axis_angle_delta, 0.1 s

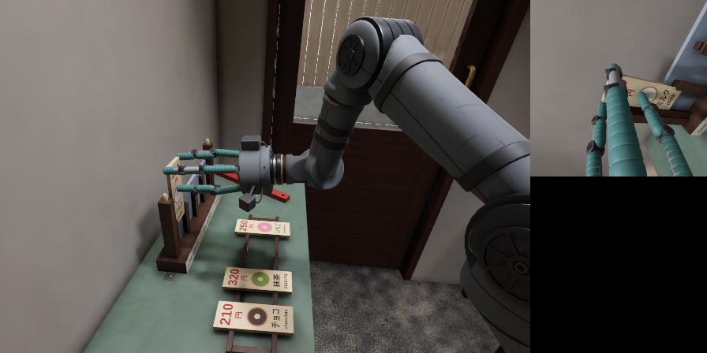R 656 -257 228, 99 -2 -13, -8 -86 -51, 65. Camera 446 254 515, 5 -88 -48, -100 -8 5

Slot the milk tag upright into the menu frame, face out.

position: 0.0 0.3 -1.9; rotation: -0.94 0.14 -0.30 1.7; gripper: 5.5
